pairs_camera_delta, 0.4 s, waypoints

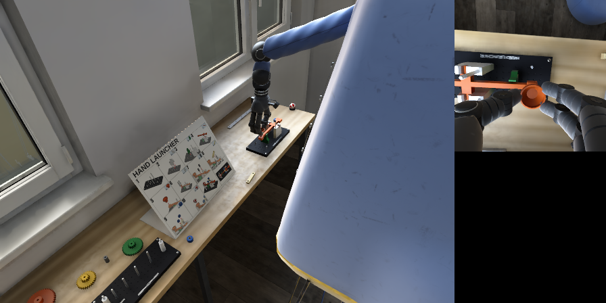R 161 -109 1451, 6 80 60, -58 51 -63, 27, tips 0 -24 176, 15 26 178, -15 25 177. Base. Camera 1701, -8 -78 -62

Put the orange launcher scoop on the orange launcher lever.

position x=+1 y=+7 z=+4 rotation rx=-0.6 ry=+0.3 rz=+0.2 grip=-15 thumb thumb_x=+0 thumb_y=+23 thumb_z=-10 index index_x=+0 index_y=-20 index_z=-7 middle middle_x=+0 middle_y=-19 middle_z=-7 | base forward=+0 left=+0 turn_left=+0.0
